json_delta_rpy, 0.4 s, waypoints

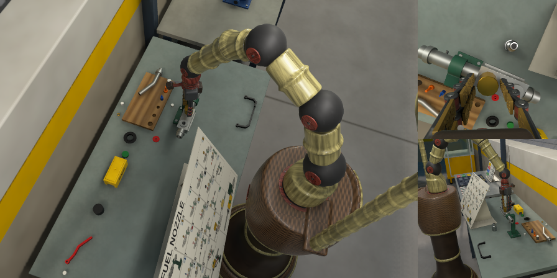R 526 -292 218, -1 0 -100, -36 93 1, 48. Base. Camera 374 526 1556, 2 -46 -89, -97 -23 9

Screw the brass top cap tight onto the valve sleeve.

{"arm": {"position": {"x": 0.0, "y": 0.2, "z": 0.3}, "rotation": {"roll": 0.3, "pitch": -0.4, "yaw": 54.2}}, "base": {"forward": 0.0, "left": 0.2, "turn_left": 0.0}}
